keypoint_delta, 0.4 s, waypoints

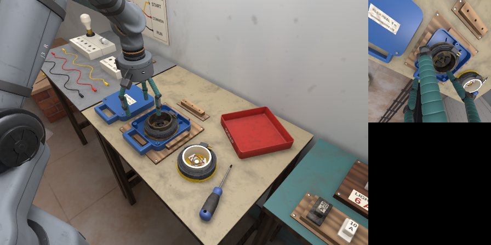R -159 495 609, -1 100 0, 85 1 52, 105. Base. Camera 594, -3 68 73, 100 4 0

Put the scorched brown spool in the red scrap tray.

R548495483490499502512499497 B500500500
